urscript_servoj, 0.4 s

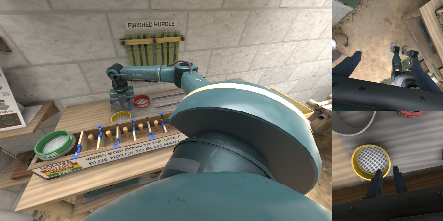R joints 74 57 -77 79 -98 88 64, 514 -390 108, -1 0 -100, -68 -73 1, 24. L joints 154 58 -115 100 -53 114 -138, 347 315 466, 0 0 -100, 0 -100 0, 110. Torso joints 448. Base. Head -59 42. Camera 72 -72 542, 38 -64 -67, -86 -51 0
servoj([1.2863, 0.9926, -1.3521, 1.3710, -1.7154, 1.5278, 1.1104]) # right
rq_move(200) # right
servoj([2.6831, 1.0171, -2.0126, 1.7379, -0.9293, 1.9966, -2.4070]) # left
rq_move(0) # left
set_torso([0.448])
set_base([0.000, 0.000, 0.0000])
set_head([-1.0310, 0.7328])

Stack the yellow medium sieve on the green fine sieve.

servoj([1.2181, 0.9798, -1.3685, 1.3261, -1.7367, 1.4435, 1.0830]) # right
